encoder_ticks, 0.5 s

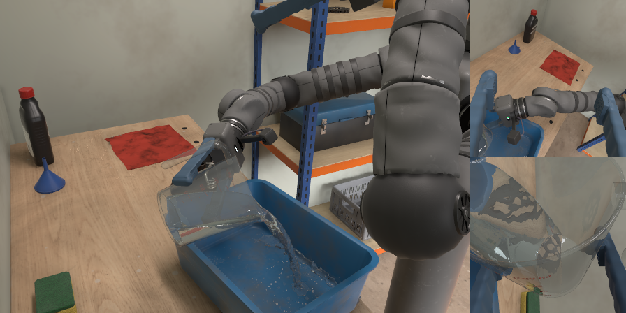R joints 71 7 -73 91 -124 38 -82, 537 290 220, 23 92 -31, 28 24 93, 114. L joints 97 52 -27 130 -124 114 14, 404 161 520, 72 -53 -45, -54 -83 12, 124. Camera 419 888 642, 8 -88 -48, -100 -9 0
2854,2123,1219,3083,635,2476,1113,114,3147,2637,1742,3526,636,3349,2212,124

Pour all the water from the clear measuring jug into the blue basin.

2802,2144,1223,3149,495,2404,1120,104,3148,2637,1741,3526,636,3350,2212,124
